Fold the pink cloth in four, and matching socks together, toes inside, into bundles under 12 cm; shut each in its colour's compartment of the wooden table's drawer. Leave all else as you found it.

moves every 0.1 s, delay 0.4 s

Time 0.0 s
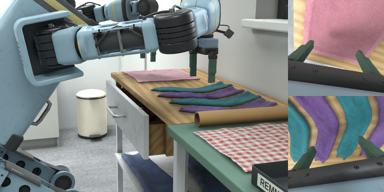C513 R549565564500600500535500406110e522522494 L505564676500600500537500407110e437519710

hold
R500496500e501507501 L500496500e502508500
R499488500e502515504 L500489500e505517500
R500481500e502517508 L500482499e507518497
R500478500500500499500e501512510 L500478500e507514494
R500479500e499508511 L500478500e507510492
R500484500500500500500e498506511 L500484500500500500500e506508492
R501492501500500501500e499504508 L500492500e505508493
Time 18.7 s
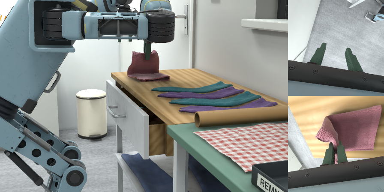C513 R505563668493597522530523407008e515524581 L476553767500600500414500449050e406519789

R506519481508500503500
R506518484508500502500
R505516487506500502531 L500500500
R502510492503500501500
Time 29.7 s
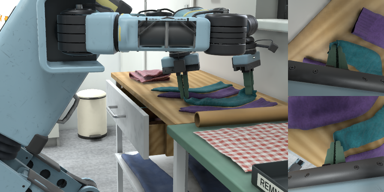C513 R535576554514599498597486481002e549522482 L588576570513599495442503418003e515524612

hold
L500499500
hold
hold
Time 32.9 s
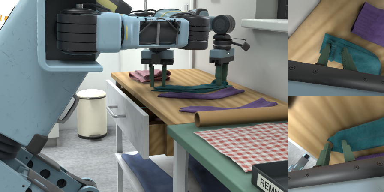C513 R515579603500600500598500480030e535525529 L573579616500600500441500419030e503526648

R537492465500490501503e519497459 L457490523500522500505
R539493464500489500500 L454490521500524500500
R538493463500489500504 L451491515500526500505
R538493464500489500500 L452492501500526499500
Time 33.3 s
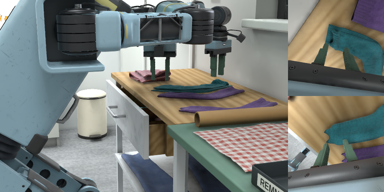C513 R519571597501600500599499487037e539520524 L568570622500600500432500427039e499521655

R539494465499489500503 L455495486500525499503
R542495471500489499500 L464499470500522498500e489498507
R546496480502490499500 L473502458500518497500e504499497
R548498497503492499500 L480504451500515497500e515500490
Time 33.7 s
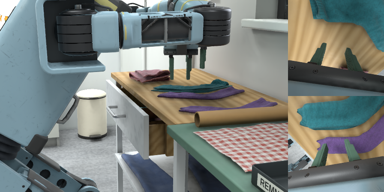C513 R535568581500600501600500503044e546520505 L548566630501600500410501456049e483520671

R547501514504494498500 L484505450500512498503e521501486
R541503531505497497500 L486504451500511497500e524500482
R534506541505499497500 L485505450500511497500
R530507545505500497500 L485505451499511497500
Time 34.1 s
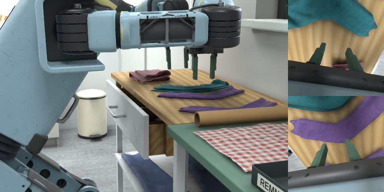C513 R554566569500600502598499519047e549519492 L532565619505600500401505488052e477520675

R527506545506501497500 L486504454499511497500
R522505538505501497500 L489503462500509498500
R516504529504501498500 L492503471500506499503
R509502517 L495502484499504499500
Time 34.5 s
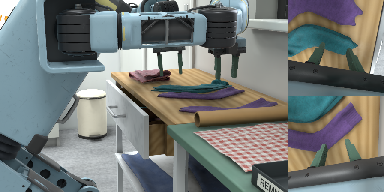C513 R573567579503600508597495525047e547520502 L525567597510600499401510506055e488520667

R502501507501500499500 L498500495
L500499499500500500500
hold
hold
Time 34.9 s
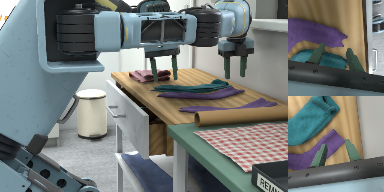C513 R583569595505599515597491523047e540521521 L520569580513599498403513520058e498521656

hold
R500509499499500500500 L501509501
R500518498498499500500 L502518502500499500500
R499523498498499500500 L502523502e498510503
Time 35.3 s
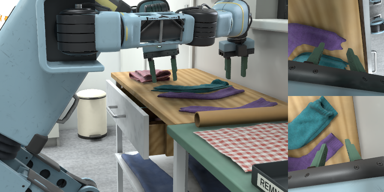C513 R584570596506599516597490523047e539521523 L520569578514599497403514521058e499521655

R500522498498499500500 L501522501500499500500
R500519498 L500518500
R499513499499500500460 L501513500500500500460
R497507499500500500460e502501495 L503508499500500500460
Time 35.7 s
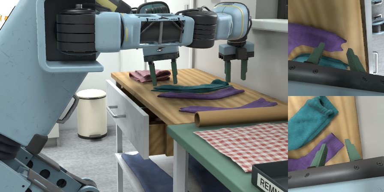C513 R583574596506599514597491524047e539523523 L520573578513599497403514520058e498524655

R495506498500500500490e504501491 L506505499500500500460
R495505497500500500490e506501492 L511504498499500499460
R493506497500500500490 L514504498499500498490
R494506498500500500490 L512504498500500499493
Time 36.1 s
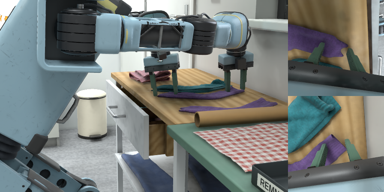C513 R583581595506599512596491525040e538527524 L521581579513599498403513519058e498528655

R497505498500500500492 L510504498500500499495
R498505499500500500493
R500503500 L503502500
R501492500499500500495 L502491500
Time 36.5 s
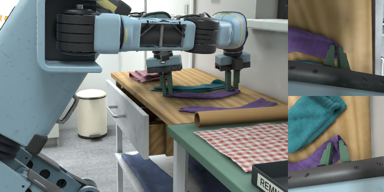C513 R580581594506599513596491525016e540526520 L523581578513599497403513519003e499528654

R501479500 L501478500
R500466500 L499465500
R499460499 L499460500e501474498
R500464499 L500465500
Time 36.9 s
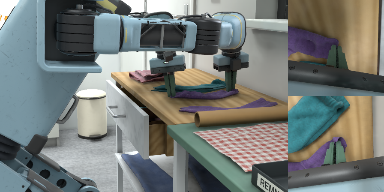C513 R579581594506599513596491525004e541527519 L526581578514599498403514520002e499528653

R500472500 L500472500
R500485501 L500484500
hold
hold
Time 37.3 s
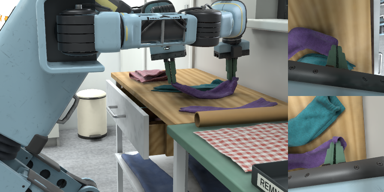C513 R579568594506599512596491525003e541520519 L526568578514599497403514519002e500520653

hold
R500500500
hold
hold
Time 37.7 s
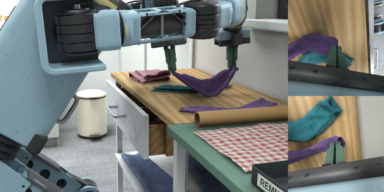C513 R579561594506599512596491525003e540516520 L526560578514599497403514519002e500516653

hold
R503495489 L502495490
R507490477 L504490477
R511489463e514494465 L507489464499500501500
R513492454499500500500e514494457 L509492456498500502500
R515496451497501499500 L510496452498500502500
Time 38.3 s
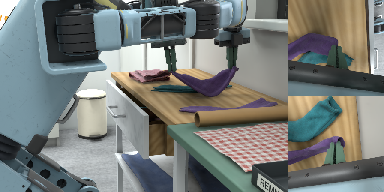C513 R579560594506599512596491525003e540516520 L526560577514599497403514519002e500516653

R515500450497501499500 L510499451497501502500
R515501450497500499500 L510500451496501503500e513499458
R514501449497500499500 L510501450496501503500
R514500450497501499500 L510500451497501502500
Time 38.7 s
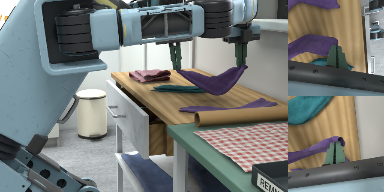C513 R584556576507599511596491525003e546514505 L529556561512599496403512519002e507513640

R515502451497501499500e499500463 L509502452497500502500
R513509457497500499500e498501468 L508509458497500502500
R511518466497500499500 L506519467498501502500
R505528487 L503528487500501502500
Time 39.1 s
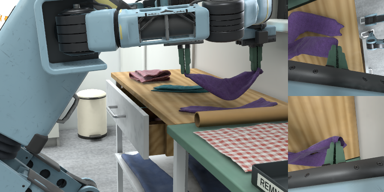C513 R590557554509599507596490525003e549515487 L534556539507599491402509520002e513513620

R500534505 L500533505502500501500
R497532515 L497532515504500501500
R496527517 L495528517506500502500e500508507
R495522515 L495522516507500502500
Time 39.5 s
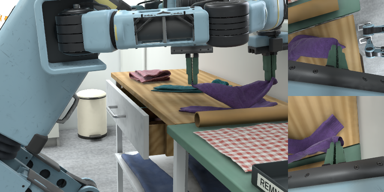C513 R595562537510599503596490525003e548516473 L537562522503599488402506521002e515516603

R496517513501500500527 L496517513506500502527
R498510508 L498510508504500501500
R499503503
hold
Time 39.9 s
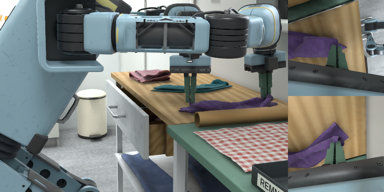C513 R594576543510599502596490525003e549523476 L536575528501600495402502521002e515522605

hold
hold
R503490502 L496491501
R503479503499500500510 L491482505500500500505
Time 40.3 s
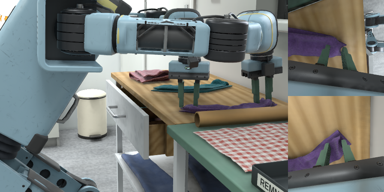C513 R593579546510599503596490525030e549526478 L535579531500600500402500521029e515524605

R487477493499500502500e500486491 L489482519500500499500
R469482481499500503519e498489472 L488487534500499498505
R459486473499500504500e495494461 L487492544499499498500
R454489471499500504507e493497461 L488495548499500498505
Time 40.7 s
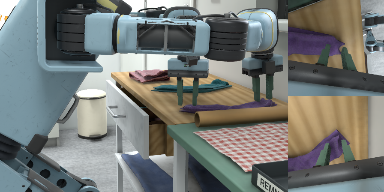C513 R594576546510599503596490525030e549525479 L534576531500600500402500521032e515523605

R451492473499503503500e491498462 L488497551500500498500
R448494478499508502504e491499468 L488497551500500498506
R446497485499512500500e493500478 L488498551500500498500
R446500492500516498500e495499487 L488497551500500497505
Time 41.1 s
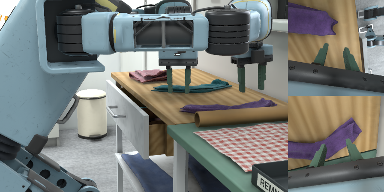C513 R580569538506600502597494525057e548521469 L528571547503600499402503520044e514520620

R446503497500520496500e498497495 L488497551500500497500
R447505500500521495500 L488497550499499498506
R456504502500518496500 L488498550499499498500e460499546
R468503502500514497503 L489498548500500498500
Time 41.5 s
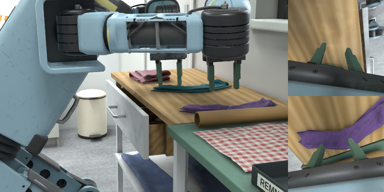C513 R557566530506600500599494512062e544520455 L523570569507600498402508520055e506519643

R482502500500508499500 L491498539501500498500
R494501500500502500500 L493498528
L497499515500500500500
L499500504500500500503
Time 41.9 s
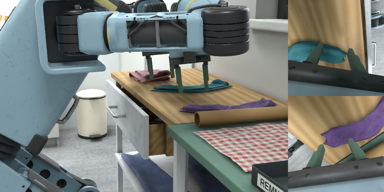C513 R537568530513599498598487483062e544519456 L517568592512599497403512520061e490519664

hold
hold
L501500500
hold
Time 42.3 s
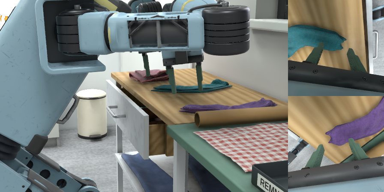C513 R534568530514599497597486479065e545519458 L515568602513599497403514520062e478520674

hold
hold
R501512500 L499512502500497500500
R502523500 L499523503500495500500
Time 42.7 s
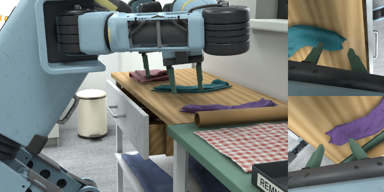C513 R534568530514599497597486480065e545519458 L515568602513599497403514520064e478520674

R502525501 L500525502500496500500
R501521501 L500521501500497500500
R500517500500499500500 L500518501
R500514500500499500460 L501514500500499499460e500504499
R503509499500500500460 L503508500500500500460
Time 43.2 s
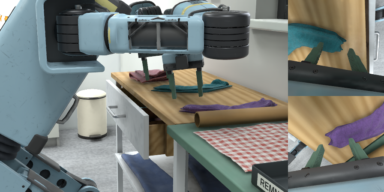C513 R534573530514599497597486480065e545522458 L515573603513599498402513516064e478523675

R507505498500501499460 L507505499499500499460
R512505498500501499460 L510504498500500499460
R513505498500500499468 L513504498500500499490
R512504498 L511504498500500500493
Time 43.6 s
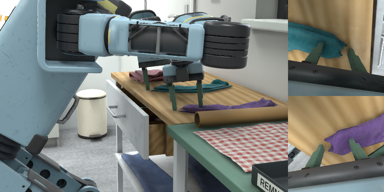C513 R534581531513599497597487481061e545527458 L514581603513599499402513513058e477526675

R508505498 L509505499500500500492
R506506499 L507505499499500500494
R504506499
hold
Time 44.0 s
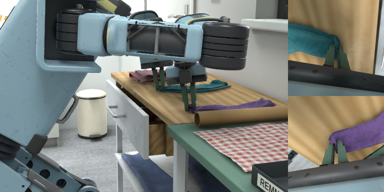C513 R538581530514599498597486480005e544527456 L518581603514599499402514513016e479526674

R501504499 L500504500
R495495499e501493500 L493495500
R486486499500500502500 L484485499501500502500
R471482499500500505500 L470482498501500505500
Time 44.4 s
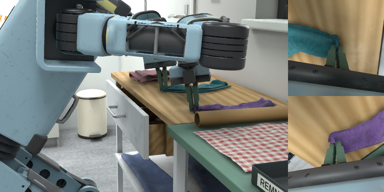C513 R540581530514599498597486480004e544527455 L520581602514599498402514513005e480527673

R461484499501500508500 L460485497501500508500
R462490499502500509500 L461490497501500509500e497490502
R468494499501500508500 L468493498501500508500
R482497499 L482496499
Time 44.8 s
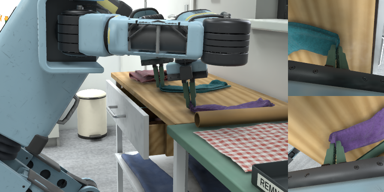C513 R535578529512599498597488480004e544525455 L515577602512599499402512513005e479525673

R494499500500499502500 L494499500
L499500500500500501500
hold
hold
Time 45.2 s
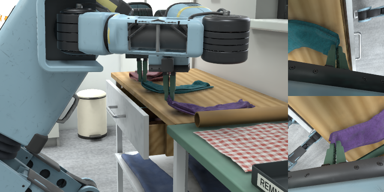C513 R520573529501600500598499479004e545523457 L500573601501600500401501513005e478521674

R511497498501498502500 L510497498500498503500
R523494495501495505500 L522494496500496505500
R532492492501494507500 L530492493501494507500
R535491491501492507500 L533491494501493508500
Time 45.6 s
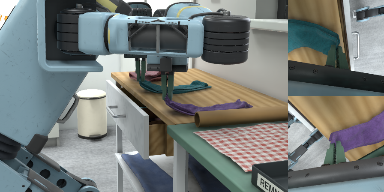C513 R520573529500600500598500480004e545524457 L499573601500600500401500513005e478521674

R535491493500490508500 L534491496500490508500
R534493497499487508500 L533493498499488507500
R529496501499485507500 L529496502499486507500
R524498504499484506500e506498514 L524499505498485507500
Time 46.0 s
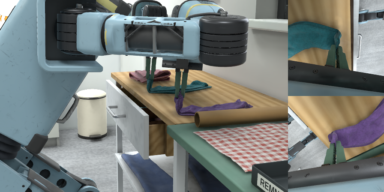C513 R530570526492600501599508488004e542524451 L509570599491600500401491506005e483520670

R521500506499483506500e507498519 L520500507498484506500e503499498
R518501507498483506500e508499522 L517501508498484505500
R517502508498483505500e507495522 L517501508498484505500
R517502508498483505500e506490522 L517502508498484506500
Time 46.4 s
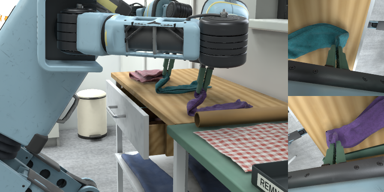C513 R544568525480598497598520507004e542524451 L523567599480598496403479487005e490520664

R518502507498483506500e506488524 L517503508498484506500
R518504508498484506500e505488525 L518505508498484506500
R519508510498486507500e505492530 L519508509497486507500
R519512510497489507500e504494533 L518512510497490507500
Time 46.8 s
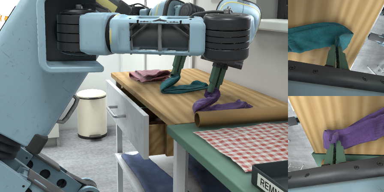C513 R552568528473596489590530531004e546523460 L531568602473595487411470465005e491520664

R515515509496494507500e503498532 L515515510497494506500
R511514507497498505531e501498524 L511514508496498505531
R506509504498499502500 L505510504
hold
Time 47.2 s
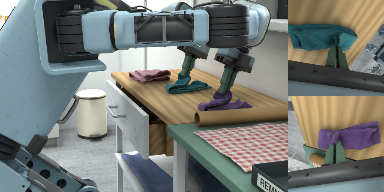C513 R561571532466592478577540549004e548518472 L539571606467592476425460448004e493523662

R500500500500500500500
R500500499 L500499500500500500500
hold
hold
